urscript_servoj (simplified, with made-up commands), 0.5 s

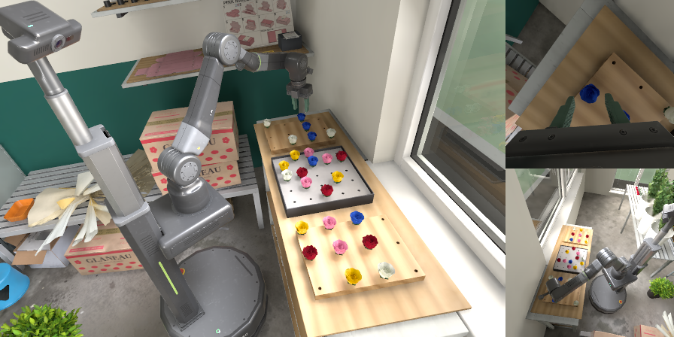R joints -9 48 57 1 68 -6, 711 44 110, 11 3 -99, 26 -97 0, 52. Torso joints 456. Base. Camera -156 -852 751, 41 67 -62, 79 -60 -12
servoj([-0.1637, 0.8460, 0.9967, 0.0096, 1.1838, -0.1037])
rq_move(135)
set_torso([0.456])
set_base([0.000, 0.000, 0.0000])

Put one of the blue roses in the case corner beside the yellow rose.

servoj([-0.1631, 0.8495, 0.9985, 0.0124, 1.1750, -0.1053])
set_base([0.000, 0.000, 0.0001])
